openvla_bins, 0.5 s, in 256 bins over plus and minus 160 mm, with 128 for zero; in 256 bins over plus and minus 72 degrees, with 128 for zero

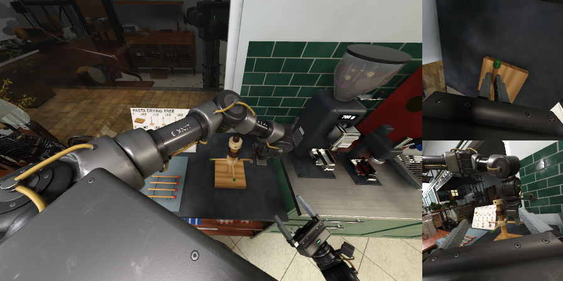R 267 234 484, -52 -78 36, 85 -40 35, 110. L 221 104 759, -8 36 93, -3 93 -36, 9. Base. Camera 1610, 0 -66 -75

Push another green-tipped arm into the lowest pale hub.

128 128 128 128 128 128 255 121 127 129 128 127 127 0 128 128 128
